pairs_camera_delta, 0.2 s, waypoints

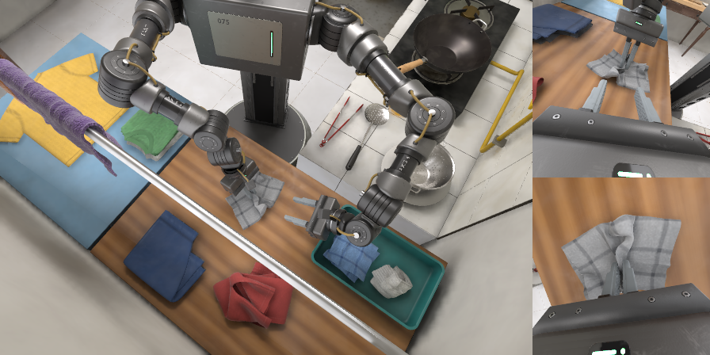R -49 49 1011, 30 56 77, -63 72 -29, 7. L 79 92 919, -79 -18 58, 43 -84 34, 50. Base. Camera 1751, -1 -38 -93

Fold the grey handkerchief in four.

R: position x=+0 y=-3 z=-6 rotation rx=+0.1 ry=-0.1 rz=-0.3 grip=-1 | L: position x=+0 y=+0 z=+0 | base forward=+0 left=+0 turn_left=+0.0
